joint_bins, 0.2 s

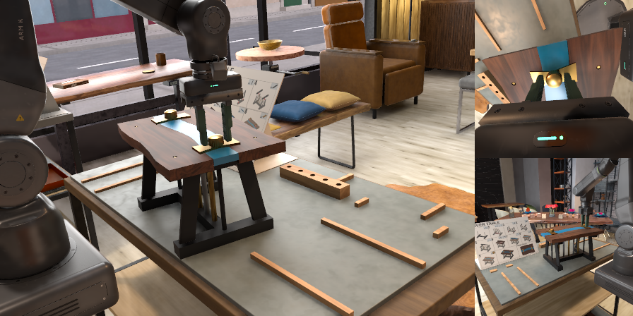R joints 4 18 102 0 59 -77, 427 -90 244, 0 0 -100, -96 29 0, 38. Torso joints 492. Base. Camera -71 -845 532, 55 76 -35, 79 -61 -8

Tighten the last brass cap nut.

128 128 128 128 128 128 0 128 128 128 128
